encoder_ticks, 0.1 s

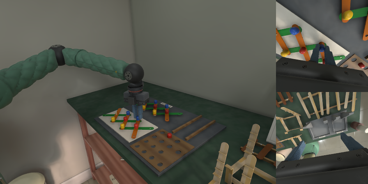R joints -19 123 23 104 120 -83 25, 679 -511 255, 0 0 -100, 0 -100 0, 110. L joints 107 48 -108 118 -83 80 -87, 676 174 44, 0 0 -100, 42 -91 0, 17. Torso joints 463. Base. Camera 309 -445 422, 49 80 -34, 83 -55 -9
1830,3448,2309,3236,3415,1108,2329,110,3263,2590,824,3389,1107,2960,1056,17,463,0,0,2048

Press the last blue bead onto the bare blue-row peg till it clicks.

1829,3448,2309,3235,3415,1108,2329,110,3258,2589,823,3389,1102,2957,1057,0,463,0,0,2048
